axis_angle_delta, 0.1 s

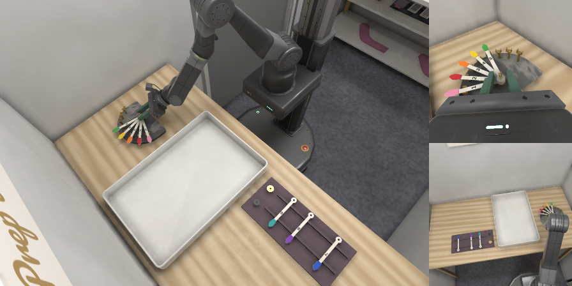R 632 -282 882, 72 -45 -53, -53 -85 0, 28. Base. Camera 834 492 1864, -29 -39 -87, -73 68 -7

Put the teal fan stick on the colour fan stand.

position: -0.2 0.8 3.7; rotation: -0.02 -0.48 0.88 0.2
base: 0.0 0.0 0.0
